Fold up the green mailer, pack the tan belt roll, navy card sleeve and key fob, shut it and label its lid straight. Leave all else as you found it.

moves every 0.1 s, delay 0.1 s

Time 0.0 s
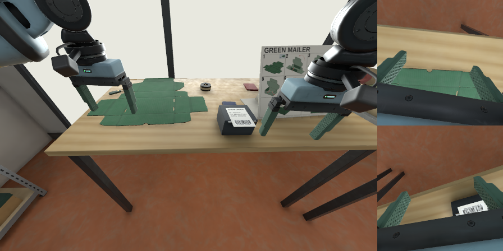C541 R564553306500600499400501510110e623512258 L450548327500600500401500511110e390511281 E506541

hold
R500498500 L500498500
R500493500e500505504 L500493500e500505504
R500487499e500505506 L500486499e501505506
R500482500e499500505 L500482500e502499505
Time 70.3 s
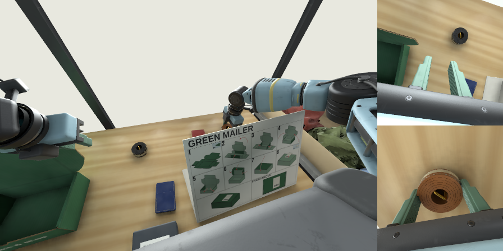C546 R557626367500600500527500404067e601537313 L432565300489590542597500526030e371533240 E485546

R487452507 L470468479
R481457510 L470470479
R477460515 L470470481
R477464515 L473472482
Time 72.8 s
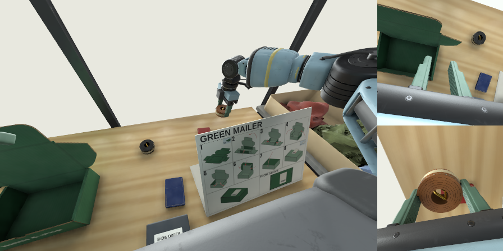C546 R546599374500600500527500404067e594528316 L413546288488590542597500526030e366529221 E485546

B495526499
B495528499
B494531500
R499500500 B494533500
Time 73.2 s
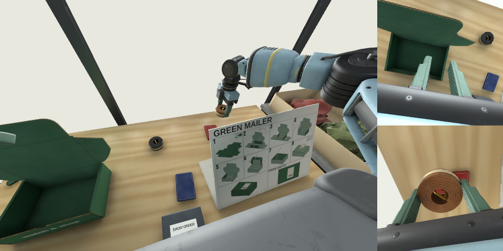C546 R546599374500600500527500404067e592528315 L413545288488590542597500526030e364529221 E485546

Re499498500 B494534500
B493535500
B493537500
B493538499
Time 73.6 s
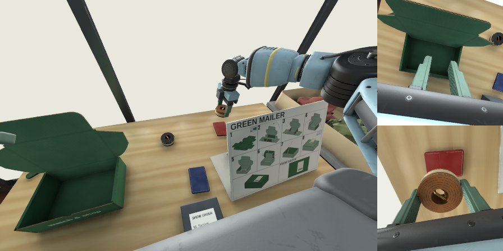C546 R546599374500600500527500404067e594527316 L413546288488590542597500526030e366529222 E485546

B493538499
B492539500
L501500500 B492540500
B492540500
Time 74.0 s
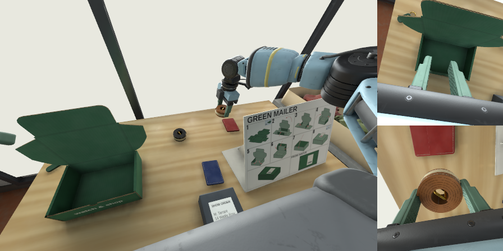C546 R546599374500600500527500404067e592527315 L413545288488590542597500526030e365529221 E485546

B493540500
B493540500
B493539499
B492539499
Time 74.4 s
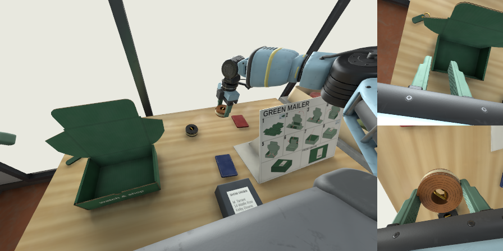C546 R546599374500600500527500404067e594527316 L413546288488590542597500526030e367529222 E485546

B492538500
B493537500
B494536500
B494534500
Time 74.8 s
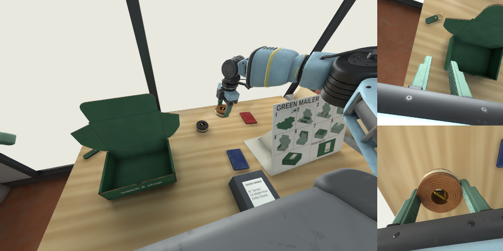C546 R546599374500600500527500404067e594527316 L413546288488590543597500526030e367529222 E485546

B494533500
B494531500
B494529499
B495527499
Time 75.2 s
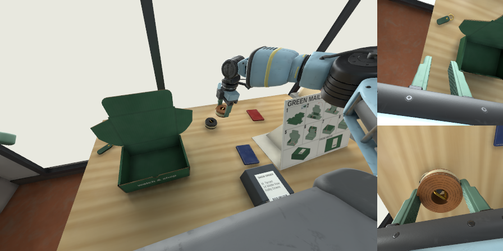C546 R546599374500600500527500404067e594527316 L413546288488590543597500526030e366529222 E485546

B495525500
B496522500
B496520500
B497518500
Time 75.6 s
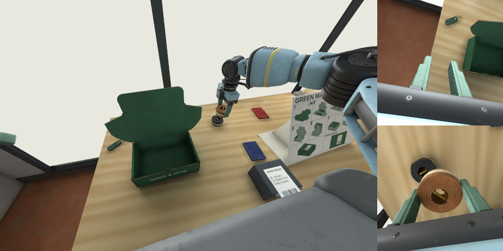C546 R546599374500600500527500404067e592527315 L413546288488590543597500526030e365529221 E485546

B497515500
B498512500
B498509500
B499506500
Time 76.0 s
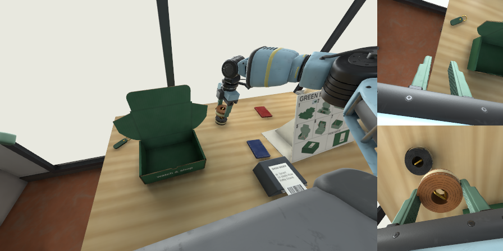C546 R546599374500600500527500404067e593527316 L413546288488590543597500526030e365529221 E485546

B499503500
hold
hold
hold
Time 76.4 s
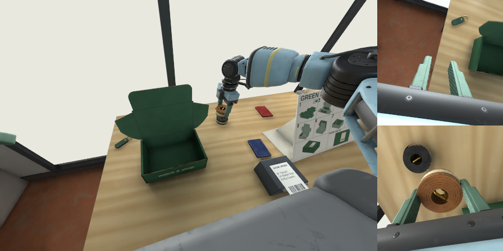C546 R546599374500600500527500404067e592527315 L413546288488590543597500526030e365529221 E485546

hold
hold
R496492478
R492485457
R491481447e525480485
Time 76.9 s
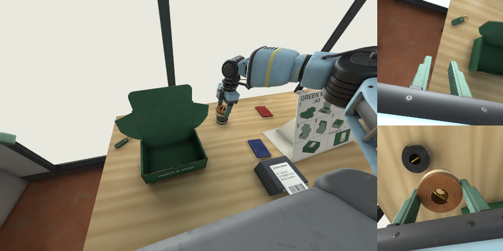C546 R545597368500600500527500404067e598524312 L413546288488590542597500526030e365529221 E485546

R491481447
R491482447
R490481448
R489482448e512487489
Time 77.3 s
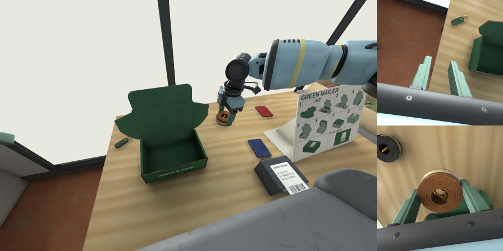C546 R541590348501600501527501404067e605518308 L413545287488590543597500526030e365529221 E485546

R486484449e505485492
R474491456e490487501
R462499466e473491511
R452507480499500500500e459493517
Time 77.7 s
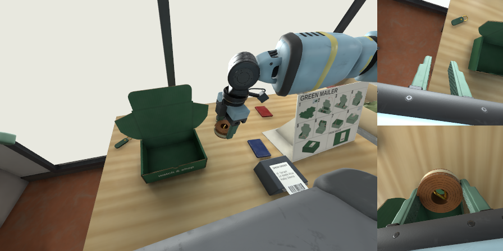C546 R532584326501600501527501404067e602512307 L413545288488590542597500526030e365529221 E485546

R447512491499500501500e451497519
R446515496e447502518
R447514498e447506515
R447515498e447507511
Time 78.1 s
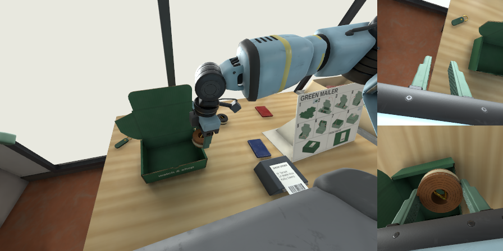C546 R513589322501600500527500404067e586512313 L413546288488590543596500526030e365529221 E485546

R446515498e447508507
R447515497e446511504
R447515497e449513501
R447515498e449516498
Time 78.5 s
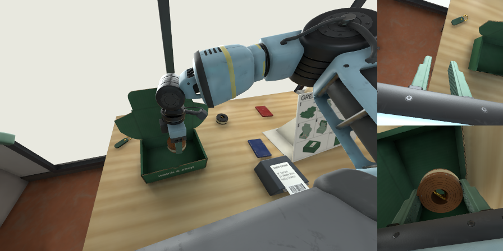C546 R490595321501600500527499404067e562515316 L413545287488590542597500526030e365529221 E485546

R450514498e452516495
R469509499
hold
R500499501
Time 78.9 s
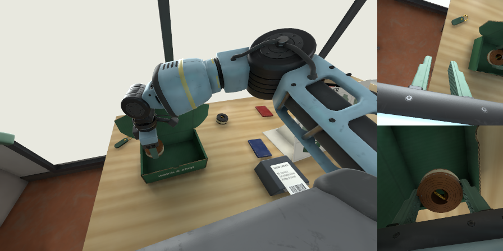C546 R470600320501600500527500404067e544521314 L414545287488590542597500526030e365529221 E485546

hold
R500502501
R500515503
R501529504
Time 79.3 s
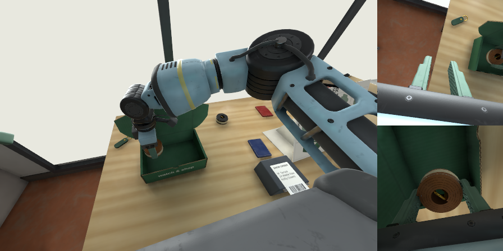C546 R470600320500600500527500404067e543522314 L413545287488590543597500526030e365529221 E485546

R501536503
R501536502e495519501
R501533500e494517500
R500528500e496516500
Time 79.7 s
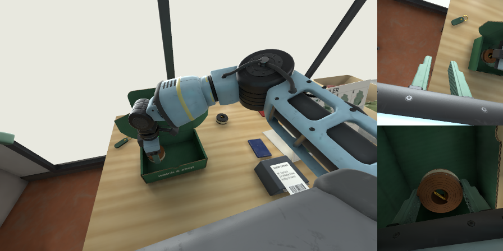C546 R470615321500600500527500404067e541530316 L413545288488590542597500526030e365529221 E485546

R500523499e496514500
R500515500500500500515e498510500
R500507500e499504500
R500503500
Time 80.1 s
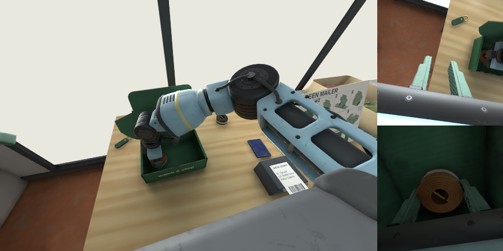C546 R470625321500600500527500404067e540537316 L413546288488590543597500526030e365529221 E485546

hold
hold
hold
R500476500
R503453500500499500500e512472501
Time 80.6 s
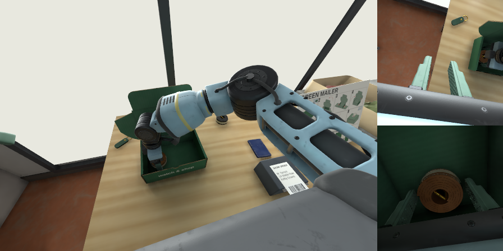C546 R470626321500600500527500404082e539537316 L413545288488590543597500526030e365529221 E485546

R513447503500496500500e522466502
R526456504500492500503e530470503
R539471507500487500500e541480505
R548482510500483500505e549485505
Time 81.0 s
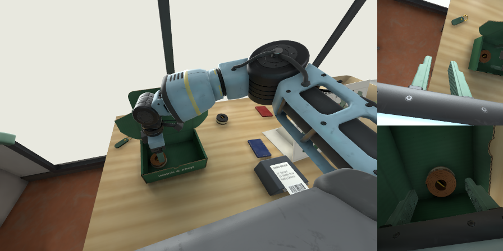C546 R476606322500600500533500406082e548524317 L413545288488590542597500526030e365529221 E485546

R553492510500481499500e552493503
R554492510500480500500e552494499
R554496509500480499500
R554498509500481499504
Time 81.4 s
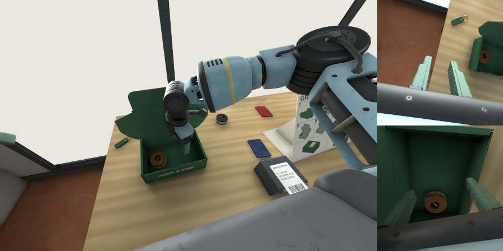C546 R498601326499600500557501418087e570520318 L413545288488590543597500526030e365529221 E485546

R554501509500481499500e550503491
R554504509500481499500e548504488
R554506509500481500500e548507485
R554507508500481500504e547508482
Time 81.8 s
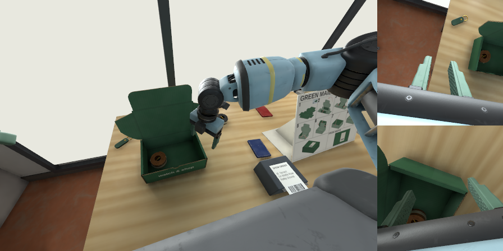C546 R521601330500600500578500438091e592521314 L413546288488590543597500526030e365529221 E485546

R554506508500481499500e543507480
R554507508500480499500
R554507508500480499500
R554507508500481499503
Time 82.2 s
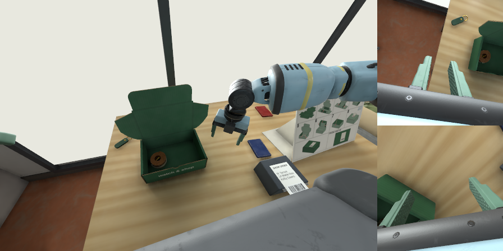C546 R547604334500600500594500467095e617527302 L413545288488590543597500526030e365529221 E485546

R554507508500481500500e533509472
R554507508500480500500e531511472
R554507508501480499500e529517473
R553511508501481499500e523519473
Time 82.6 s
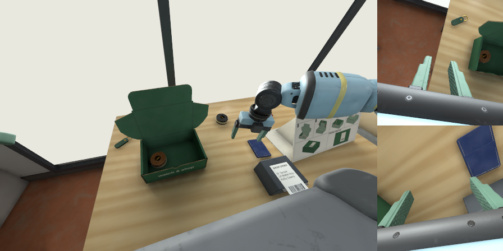C546 R568606337499600500600501491098e628530293 L413545288488590543597500526030e365529221 E485546

R544521507500485499500
R533528505500489499500
R517521503
R506508501
